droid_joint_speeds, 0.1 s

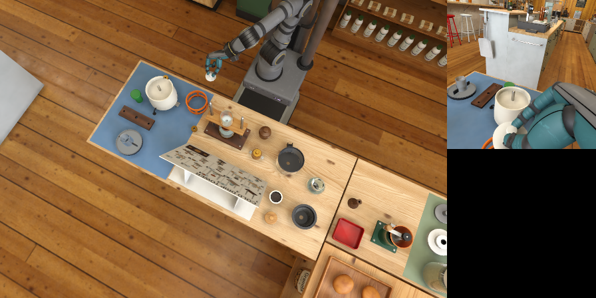R joints 23 -30 5 113 -28 55 92, 381 -159 271, 61 0 -79, 0 -100 1, 3, tips 13 27 104, 14 48 105, 5 37 55. Torso joints 374. Base. Camera 909 204 1346, -23 -15 -96, -45 89 -3

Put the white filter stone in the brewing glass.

[0.00, 0.00, -0.01, 0.00, 0.00, 0.00, -0.01, 1.00, 0.000, 0.000, 0.000, 0.000, 0.000, 0.000, 0.000, 0.000, 0.000, 0.000, 0.059, 0.271, -0.01]
